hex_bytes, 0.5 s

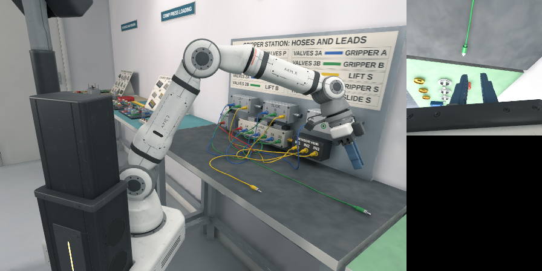R 445 275 648, 39 87 -30, 61 0 79, 21. Base. Camera 408, 1 30 95, 100 -2 0

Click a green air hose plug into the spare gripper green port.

8DB6F3C089C8802B2CCE7800800800
